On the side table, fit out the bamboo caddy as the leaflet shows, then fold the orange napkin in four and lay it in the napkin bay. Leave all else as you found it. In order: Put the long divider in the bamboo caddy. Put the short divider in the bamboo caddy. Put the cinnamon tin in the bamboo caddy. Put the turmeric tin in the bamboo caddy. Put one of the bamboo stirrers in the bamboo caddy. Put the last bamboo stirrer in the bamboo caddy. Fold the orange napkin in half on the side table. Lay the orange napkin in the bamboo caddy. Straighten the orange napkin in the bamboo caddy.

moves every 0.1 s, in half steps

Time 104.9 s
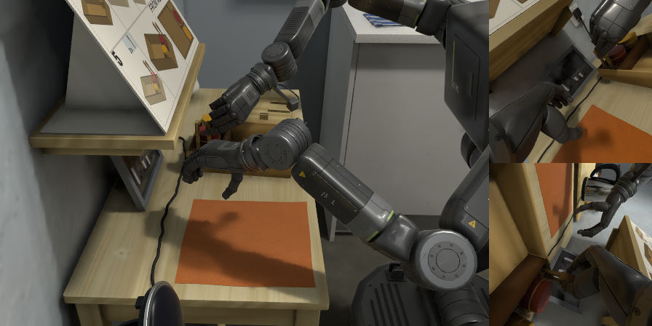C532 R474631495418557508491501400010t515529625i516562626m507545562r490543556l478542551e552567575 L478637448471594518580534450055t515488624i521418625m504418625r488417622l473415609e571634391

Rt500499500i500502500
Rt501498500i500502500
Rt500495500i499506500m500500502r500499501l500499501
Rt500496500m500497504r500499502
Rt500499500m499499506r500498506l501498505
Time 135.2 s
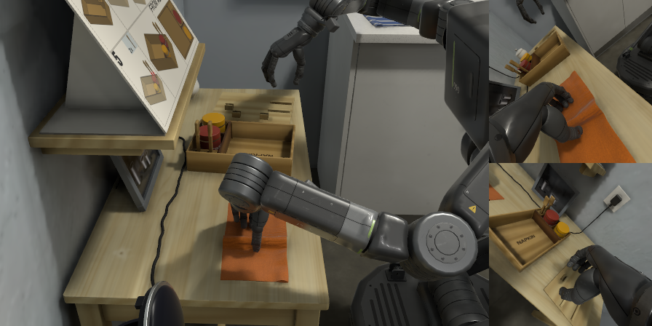C532 R521624549500600500401500483045t515517625i521577625m504577625r488578621l472580609e589588618 L500655431500600500494500400049t515486625i521421626m504424625r487428621l473424609e566624386

Lt500495500i500505500m500504500r500505500l500504500
Lt500495500i500505500m500504500r500505500l500504500
Lt500495500i500505500m500504500r500505500l500504500
Lt500495500i500505500m500504500r500505500l500504500
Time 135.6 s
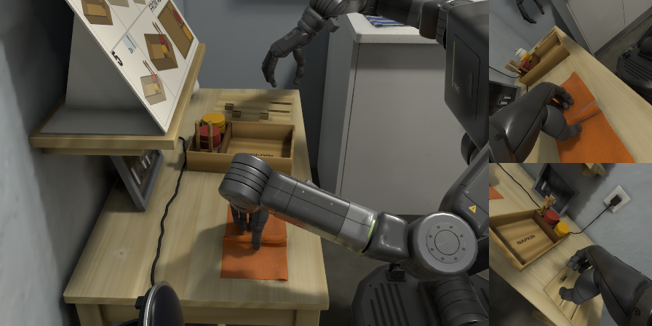C532 R521624549500600500401500483045t515517625i521577625m504577625r488578621l472580609e589588618 L500655431500600500494500400041t515482625i521425626m504429625r487435621l473429609e566624386

Lt500494500i500506500m500504500r500505500l500505500
Lt500494500m500504500r500505500l500505500
Lt500494500i500506500m500504500r500505500l500505500
Lt500494500i500506500m500504501r500505500l500505500
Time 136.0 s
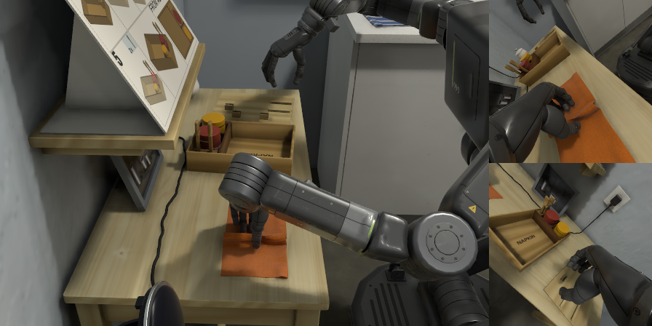C532 R521624549500600500401500483045t515517625i521577625m504577625r488578621l472580609e589588618 L500655431500600500494500400031t515477625i521429626m504434625r487441622l473435609e566623386

Lt500493500i500506500m500504501r500505500l500505500
Lt500493500i500506500m500505500r500505500l500506500
Lt500493500i500506500m500506500r500505500l500506500
Lt500493500i500507500m500505500r500505500l500506500
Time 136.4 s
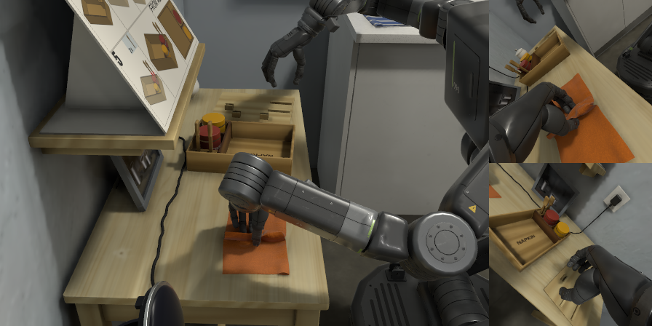C532 R521624549500600500401500483045t515517625i521577625m504577625r488578621l472580609e589588618 L500655431500600500494500400017t515470625i521436626m504440625r487447622l472443610e566623386

Lt500493500i500507500m500505500r500505500l500506500
Lt500492499i500507499m500505499r500505500l500506500
Lt500492499i500508499m500505500l500506500
Lt500492499i500507499m500505500
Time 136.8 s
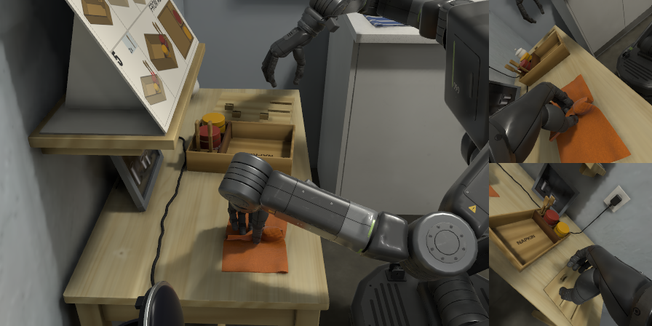C532 R521624549500600500401500483045t515517625i521577625m504577625r488578621l472580609e589588618 L500655431500600500494500400004t515464625i521444626m504446625r487452622l472450610e566623386

L504506498t500497499i500506500m500505500
Li500505500m499500500
Li500506499
L502506498t500497499i500505499m500501500
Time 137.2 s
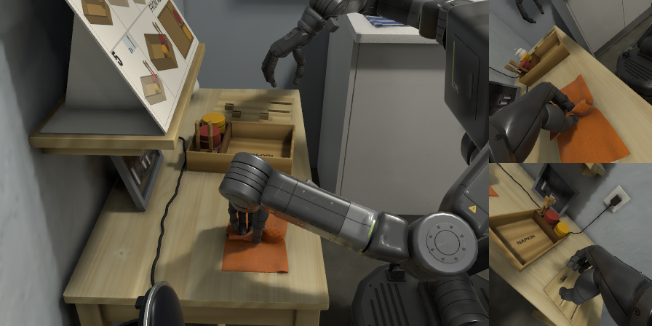C532 R520624549500600500401500483045t515517625i521577625m504577625r488578621l472580609e589588618 L500655431500600500494500400002t514464625i521449626m504447625r487453622l472451610e566624386

Lt501491498m500502500
Lt502486496i499506498m500504499
Lt502481494i499508497m500505498
hold
L502508498
Li499509496
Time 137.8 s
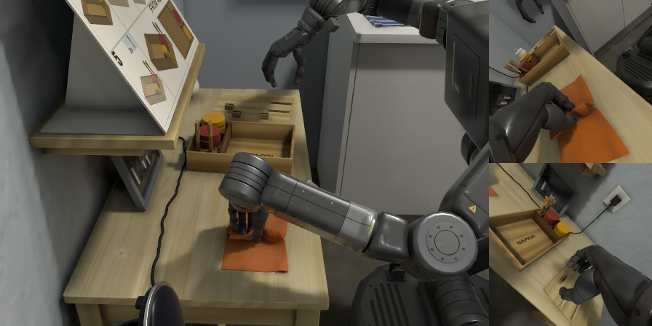C532 R521624549500600500401500483045t515517625i521577625m504577625r488578621l472580609e589588618 L500655431500600500494500400000t515463625i522449626m503449625r487453622l472451610e566623386

L502506498
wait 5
L502508498
hold
hold
L502484498500500500500
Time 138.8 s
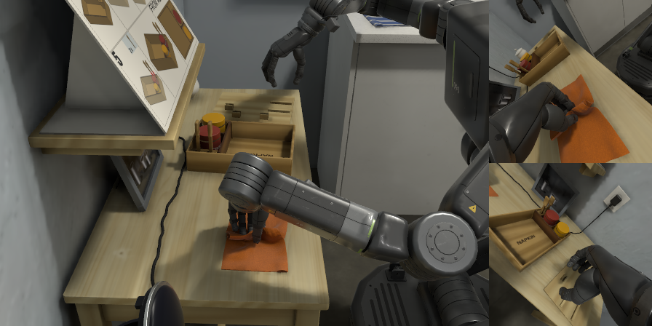C532 R521624549500600500401500483045t515517625i521577625m504577625r488578621l472580609e589588618 L500655431500600500494500400000t515462625i522448626m503448625r487453622l472451610e566623386

L502466498
L502440502
L503426508
L505412512
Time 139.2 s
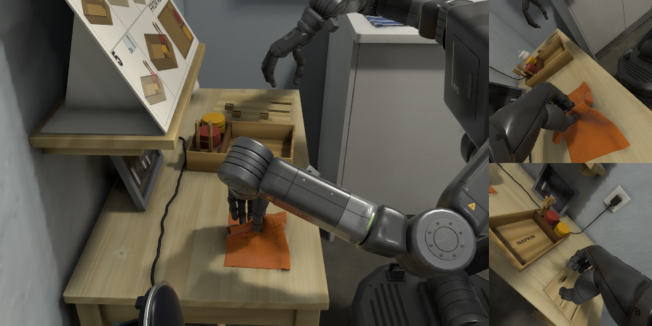C532 R520624549500600500401500483045t515517625i521577625m504577625r488578621l472580609e589587618 L500646431500600500494500400000t515462625i522448626m503448626r487453622l472451610e565620386

L503410516
L503420514
L501438512
L502464506
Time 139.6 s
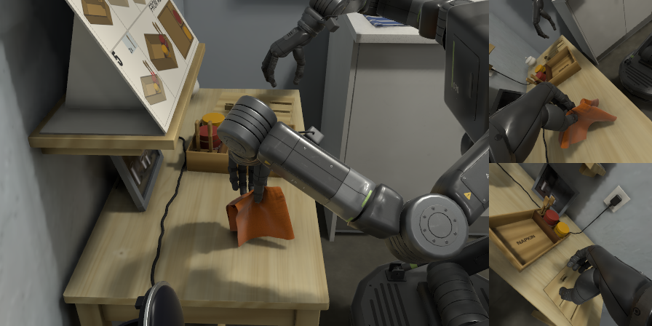C532 R520624549500600500401500483045t515517625i521577625m504577625r488578621l472580609e589587618 L501631434500600500494500400000t515462625i522448626m503448626r487453622l472451610e561615387

hold
hold
hold
hold
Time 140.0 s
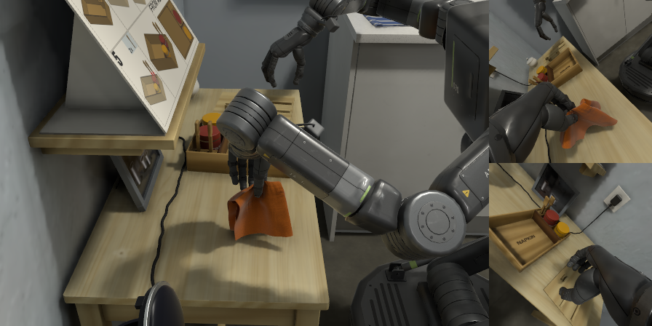C532 R520624549500600500401500483045t515517625i521577625m504577625r488578621l472580609e589587618 L501630434500600500494500400000t515462625i522448626m503448626r487453622l472451610e560614387

hold
hold
hold
hold
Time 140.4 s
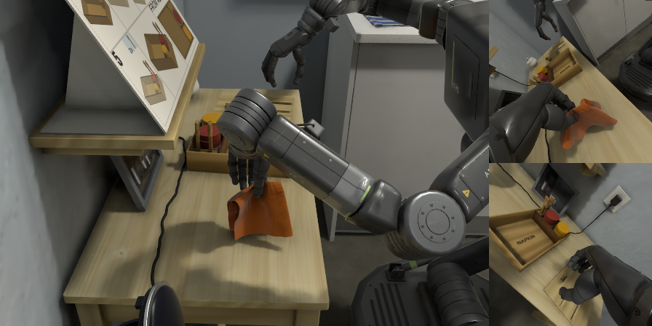C532 R520624549500600500401500483045t515517625i521577625m504577625r488578621l472580609e589587618 L501630434500600500494500400000t515462625i522448626m503448626r487453622l472451610e560614387

hold
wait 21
L502498504
L501498522500502500500
L499498548500504500500
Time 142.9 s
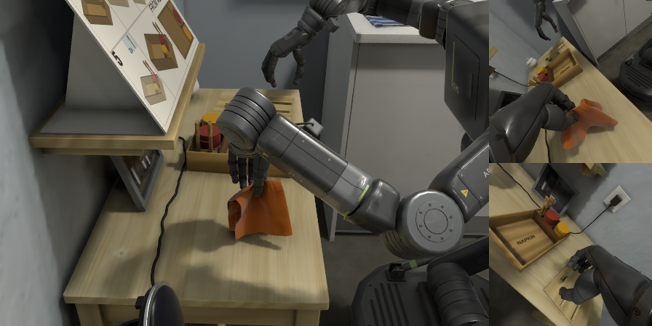C532 R520624549500600500401500483045t515517625i521577625m504577625r488578621l472580609e589587618 L500630437500600500493500400000t515462625i522448626m503448626r487453622l472451610e560614388

L495496580500506502500
L491496606500506502500
L492496620500508502500
L494500624500506500500
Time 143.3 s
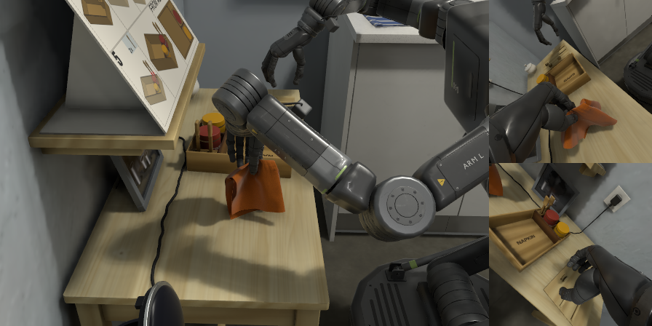C532 R520624549500600500401500483045t515517625i521577625m504577625r488578621l472580609e589587618 L499630456500600499488499401000t515462625i522448626m503448626r487453622l472451610e554615398

L498504622498506500500
L504512619496504502500
L511518611492502503500
L515522607490500503500e482496565
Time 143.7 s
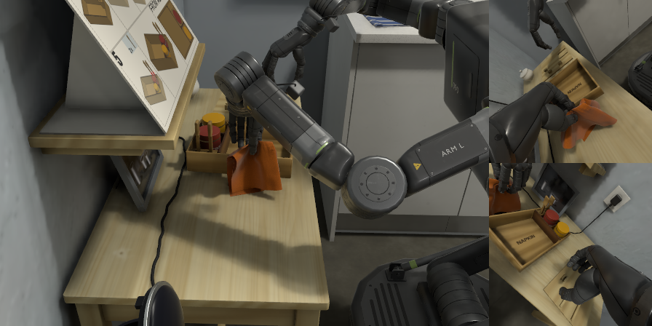C532 R520624549500600500401500483045t515517625i521577625m504577625r488578621l472580609e589587618 L499632479499600495486495401000t515462625i522448626m503448626r487453622l472451610e548615413

L517522605488500503500
L516520601490500501500
L516522597490500501500
L514520591490500501500
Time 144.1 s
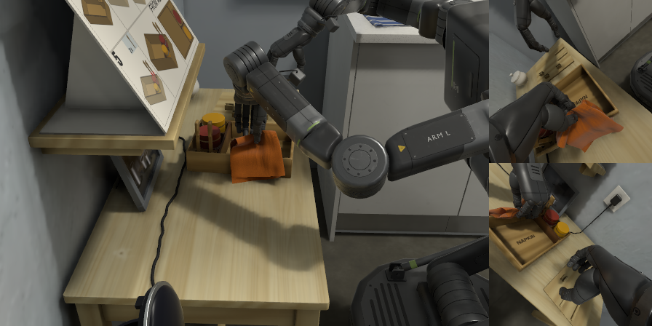C532 R520624549500600500401500483045t515517625i521577625m504577625r488578621l472580609e589587618 L502637498498599488486488402000t515462625i522448626m503448626r487453622l472451610e545613426

L515524583492500503500
L513524573494500502500
L510532559496500502500
L507536547
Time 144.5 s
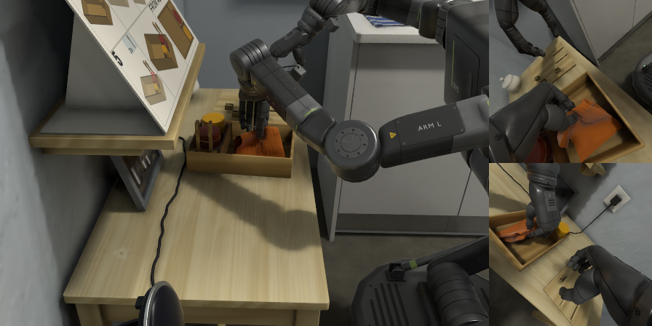C532 R520624549500600500401500483045t515517625i521577625m504577625r488578621l472580609e589587618 L504643512498599483486483402000t515462625i522448626m503448626r487453622l472451610e545613438

L506540532
L505536522
L505522510
L504508504
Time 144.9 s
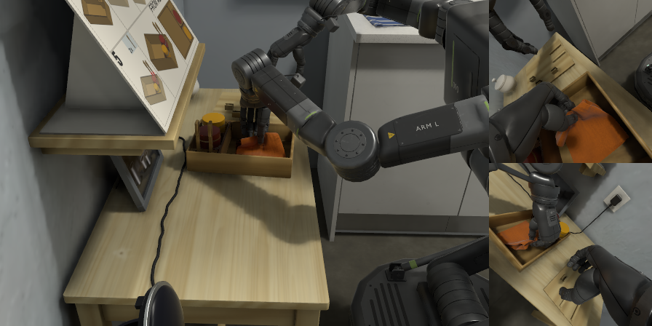C532 R520624549500600500401500483045t515517625i521577625m504577625r488578621l472580609e589587618 L504649516497599483486483402000t515462625i522448626m503448626r487453622l472451610e546615442

hold
hold
hold
hold
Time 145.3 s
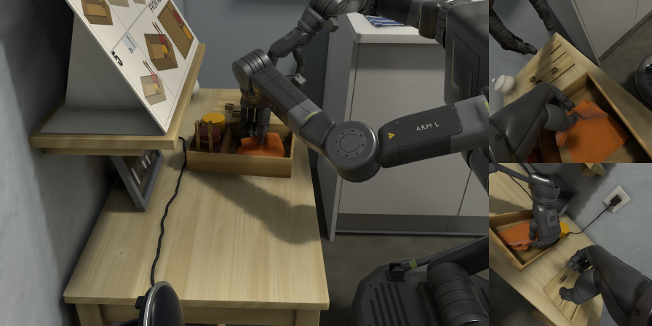C532 R520624549500600500401500483045t515517625i521577625m504577625r488578621l472580609e589587618 L504649516497599483486483402000t515462625i522448626m503448626r487453622l472451610e546615442

hold
hold
hold
L502494498t501485495i498508497m501503498r500499500l500499500
Lt501494497i499500499m501497499r500492501l499493500
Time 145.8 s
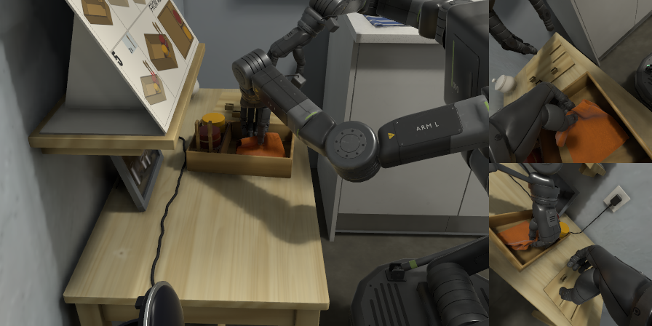C532 R520624549500600500401500483045t515517625i521577625m504577625r488578621l472580609e589587618 L504649516497599483486483402000t515462625i521448626m504448625r487452622l472451610e546615442

L502492498t500506500i499490500m500489500r499482502l499482501
Lt500511500i500484501m500487500r500487500l500481500
L500494496502500500500t500513500i500487499m500489500r501492499l501489499
L500494496504500500500t500507500i500494499m500492500r501495499l501495499
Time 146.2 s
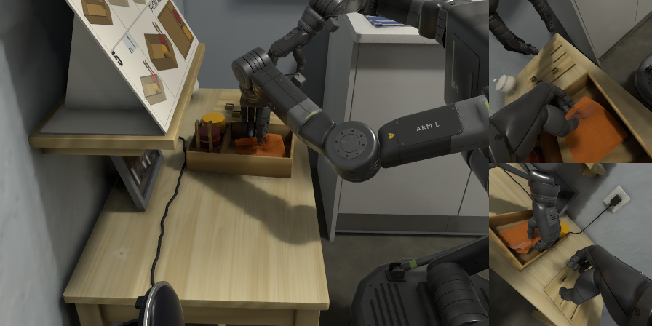C532 R520624549500600500401500483045t515517625i521577625m504577625r488578621l472580609e589587618 L504648515497599484487484402022t515472624i521433626m504437625r487437622l472433609e546615442

L502492498506500498500i500500499m500493501
L502492500506500498500m500494501
L502492498506500498500
L502492496506500500500
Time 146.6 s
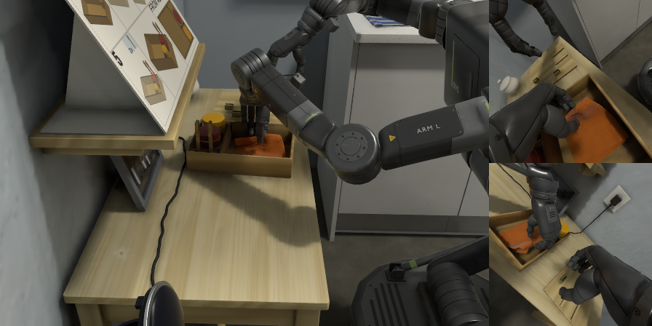C532 R520624549500600500401500483045t515517625i521577625m504577625r488578621l472580609e589587618 L504647516498599488486488402026t515473624i521434625m504431625r488434622l472431609e546616441

L502492496506500500500
L502492494506500500500m500501500
L502486494508500499500m500503500
L505480490510500499500m500503500
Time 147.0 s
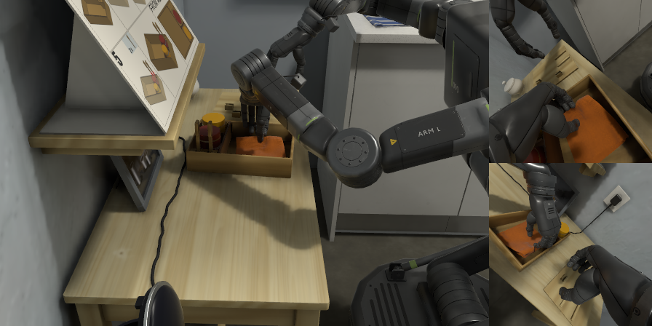C532 R520624549500600500401500483045t515517625i521577625m504577625r488578621l472580609e589587618 L504645515499600492486492401025t515473624i521434625m504432625r488434622l472431609e546617439

L509470485512500499500m500502500
L511466481510500499500
L509474487506500498500
L506488494
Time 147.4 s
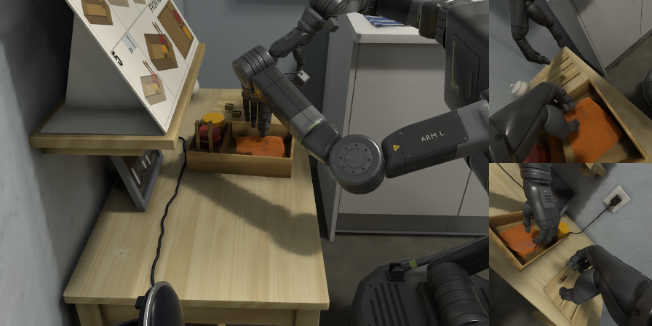C532 R520624549500600500401500483045t515517625i521577625m504577625r488578621l472580609e589587618 L506641513499600498486498401024t515473624i521434625m504433625r488434622l472431609e546618435

hold
L502498498
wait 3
L516504495498500500500
L532510494496500502500
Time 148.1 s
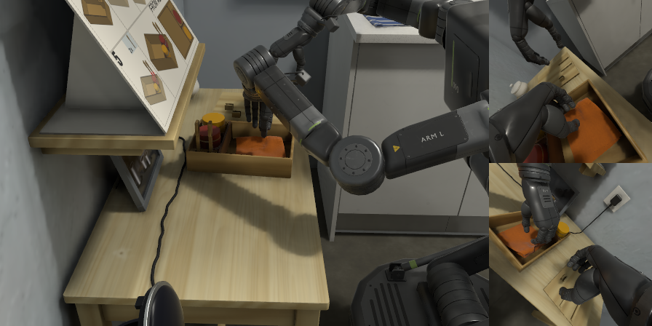C532 R520624549500600500401500483045t515517625i521577625m504577625r488578621l472580609e589587618 L507641513500600497486497401024t515473624i521434625m504433625r488434622l472431609e547618435

L540526495494500502500
L538536494494500502500
L524548496494500500500
L512546497
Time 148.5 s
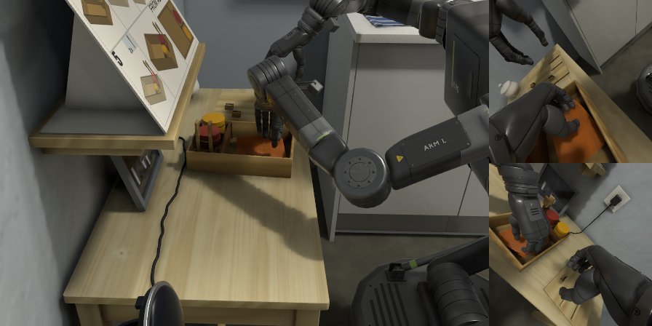C532 R521624549500600500401500483045t515517625i521577625m504577625r488578621l472580609e589587618 L513648512499600493486493401024t515473624i521434625m504433625r488434622l472431609e549623432

L504538500
L502528500
hold
L502504498
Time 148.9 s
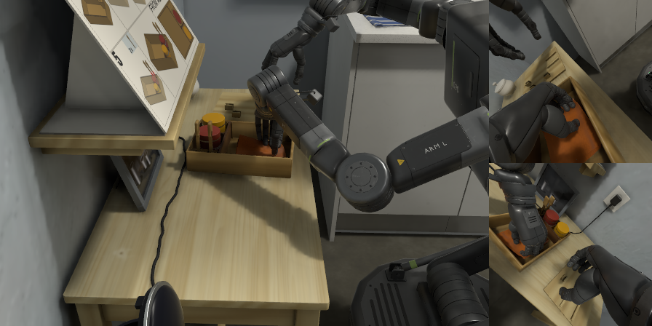C532 R521624549500600500401500483045t515517625i521577625m504577625r488578621l472580609e589587618 L513653512499600493486493401024t515473624i521434625m504434625r488434622l472431609e550626432

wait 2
Li500499501
hold
L502500496
L500486496i500498500
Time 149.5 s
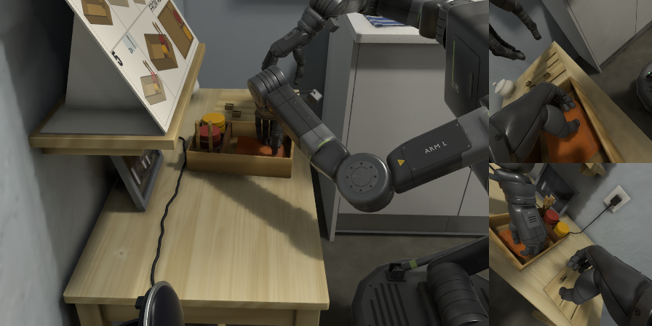C532 R521624549500600500401500483045t515517625i521577625m504577625r488578621l472580609e589587618 L513653512499600494486494401024t515473624i521435625m504434625r488434622l472431609e551626432

L500466494
L503438490502500500500i500498500e485472491
L505424486506500500500i500501500
L503428484i500501500
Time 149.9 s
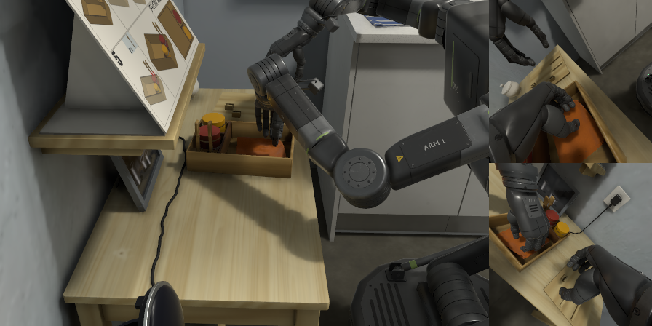C532 R520624549500600500401500483045t515517625i521577625m504577625r488578621l472580609e589587618 L514644511499600495486495401025t515473624i521433626m504434625r488434622l472431609e548622431

L503444486504500500500
L501466492
hold
hold
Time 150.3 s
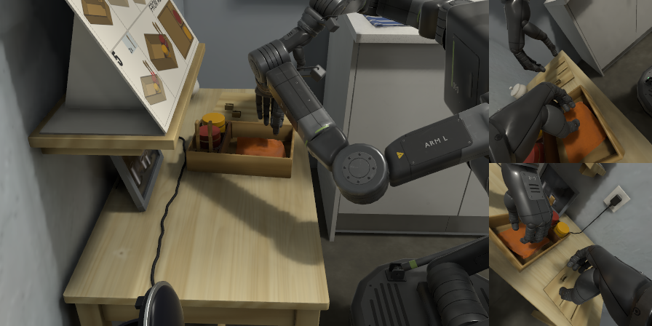C532 R520624549500600500401500483045t515517625i521577625m504577625r488578621l472580609e589587618 L513637509499600497486496401024t515473624i521434625m504434625r488434622l472431609e547619430

hold
hold
L509486479502500500500t500503500i500496500m500497500r500496500l500497500
L519474457t500509500i500491500m500491500r500490500l500491500
L529458426t500514500i500486500m500486500r500488500l501489500e503486424
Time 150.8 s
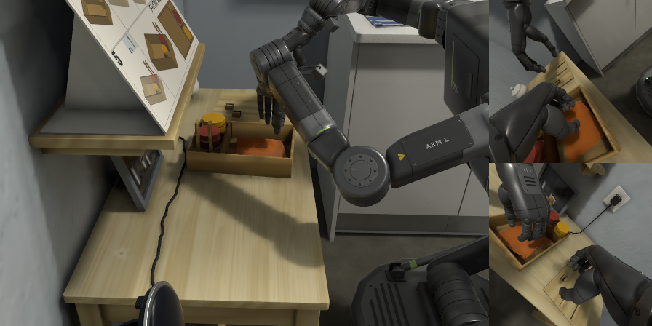C532 R520624549500600500401500483045t515517625i521577625m504577625r488578621l472580609e589587618 L515635506499600497486497401031t515476624i521430625m504430625r487429622l472427609e547620427

L534450408504500498500t500514500i500486500m500486500r500487500l501489500e506478408
L537442398t500510500r500490499
L538444400504500498500l500495500
L533454418r500498500l500496500
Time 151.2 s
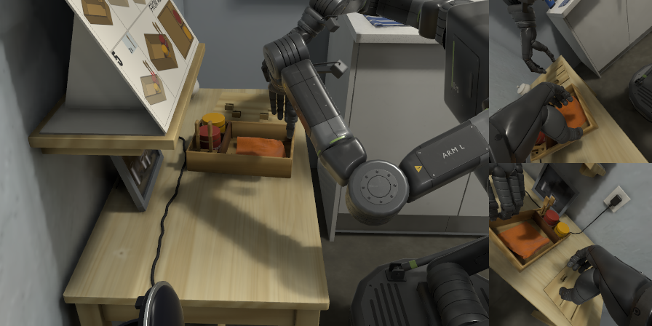C532 R520624549500600500401500483045t515517625i521577625m504577625r488578621l472580609e589587618 L521625489499600500487500401059t515490624i521416626m504416625r487415621l473416609e550617410

L524466437
L514480465
hold
hold
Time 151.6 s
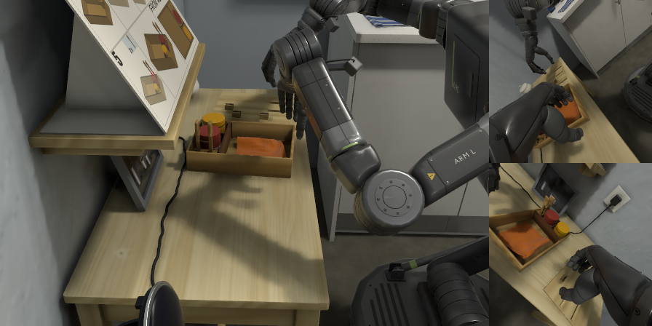C532 R520624549500600500401500483045t515517625i521577625m504577625r488578621l472580609e589587618 L524620480499600500487500401060t515491624i521416625m504416625r487415622l473413609e552616403

hold
hold
hold
hold
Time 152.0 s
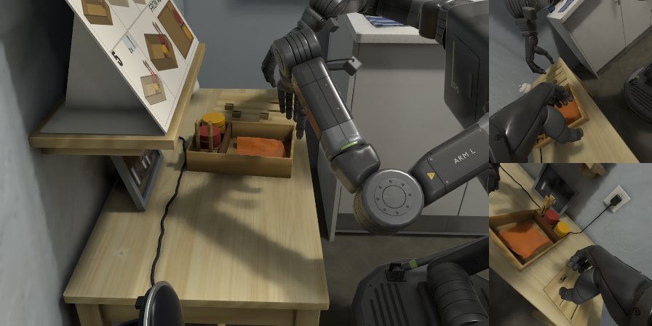C532 R520624549500600500401500483045t515517625i521577625m504577625r488578621l472580609e589587618 L524620481499600500487500401060t515491624i521416625m504416625r487415622l473413609e552616403

hold
hold
hold
hold
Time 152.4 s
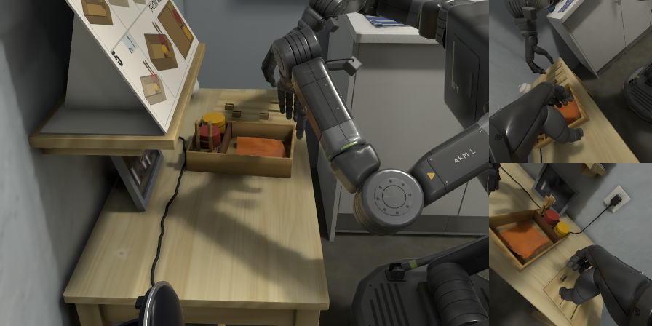C532 R520624549500600500401500483045t515517625i521577625m504577625r488578621l472580609e589587618 L524621481499600500487500401060t515491624i521416625m504416625r487415622l473413609e552616403

done
